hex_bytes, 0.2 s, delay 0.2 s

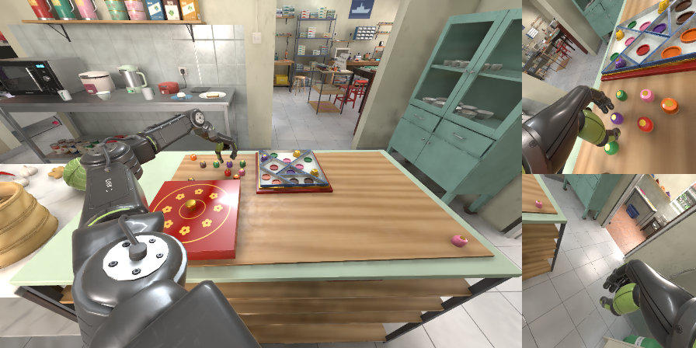R 504 247 -217, 0 100 0, 87 0 50, 15, tips 15 32 125, 21 62 125, 4 62 125, -12 62 122, -27 64 109. L -149 421 669, -1 100 1, -77 0 -64, 38, tips 15 -20 125, 24 -73 125, 6 -73 126, -10 -40 66, -22 -39 59. Base. Head 46 37. Camera 477, 0 60 80, 100 0 0

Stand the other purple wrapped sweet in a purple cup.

800800800800800800D8B80080080080080080080080080080080080080080080080A7D18557F081781C9B6800800800800800800800800800800800800800800800800800800800800
